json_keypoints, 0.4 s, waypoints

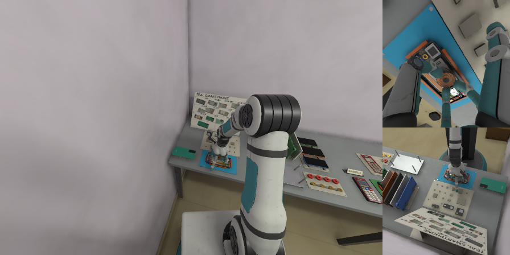R 518 -19 23, 1 -1 -100, -27 -96 0, 32, tips 0 -24 132, 106 -34 135, 14 19 133, -14 20 132, -106 -35 135. Base. Camera 24 185 780, 73 -2 -69, -3 -100 0
{"arm": {"points": [516.1, -18.7, 142.7, 524.5, 5.5, 22.7, 510.5, -44.2, 22.8], "thumb": [0.0, -24.0, 132.1], "index": [105.5, -34.5, 134.8], "middle": [13.9, 18.8, 132.6], "ring": [-14.3, 19.5, 132.3], "little": [-105.9, -34.5, 135.4]}, "base": [0.0, 0.0, 0.000]}

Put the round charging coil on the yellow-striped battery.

{"arm": {"points": [512.7, -14.5, 129.2, 520.2, 9.9, 9.3, 505.7, -38.2, 9.2], "thumb": [0.0, -23.2, 131.6], "index": [107.7, -34.9, 133.7], "middle": [12.9, 18.2, 132.1], "ring": [-13.3, 19.4, 131.9], "little": [-109.4, -35.1, 132.3]}, "base": [0.2, 0.0, 0.000]}
